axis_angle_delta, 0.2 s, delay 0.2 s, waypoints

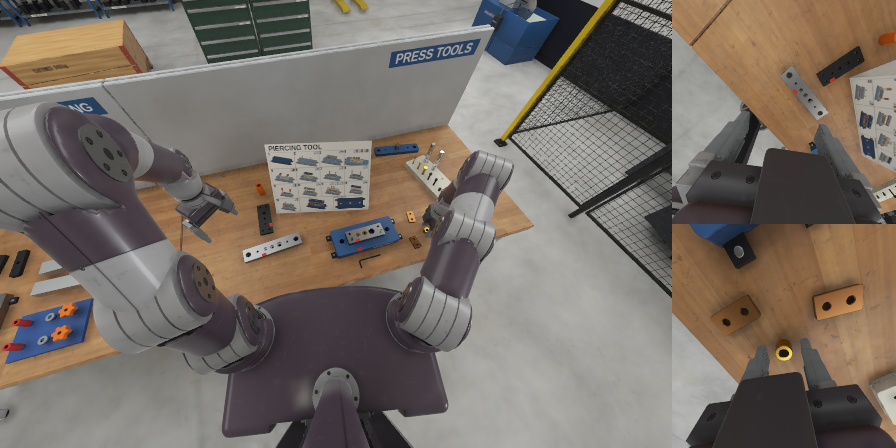R 435 -436 24, 1 0 -100, 100 -5 1, 46. L 358 295 313, 1 1 -100, 82 -58 0, 94. Base. Camera 10 -7 863, 50 -4 -86, -9 -100 0

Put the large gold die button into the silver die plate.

right position: 0.1 0.0 -0.1; rotation: -0.07 0.25 -0.97 0.6; gripper: 0.1
left position: 0.0 0.0 -0.1
base: 0.0 0.1 0.0
